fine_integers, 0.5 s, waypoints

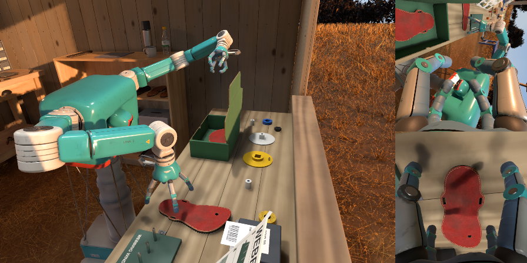R 441 -361 868, 1 0 -100, 86 51 1, 126, tips 0 -73 123, 73 0 123, 0 73 123, -73 0 123. L 535 251 1131, -12 -85 -51, 65 -45 61, 40, tips 0 27 123, 27 0 123, 0 -27 123, -26 0 123. Base. Camera 660 -960 1401, -17 88 -45, 98 17 -5
44104,-36099,86755,15535,27259,65,12610,0,-7261,12340,7310,0,12288,0,7284,12322,-7252,0,12336,53489,25124,113149,20389,6825,-5494,4023,0,2682,12345,2684,0,12340,0,-2681,12340,-2635,0,12341,0,0,0

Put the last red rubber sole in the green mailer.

44855,-36227,81379,15567,27286,148,12610,0,-7288,12270,7293,0,12261,0,7341,12348,-7158,0,12371,53472,25126,113171,20388,6821,-5497,4033,0,2632,12361,2667,0,12352,0,-2665,12352,-2668,0,12350,-21,0,0
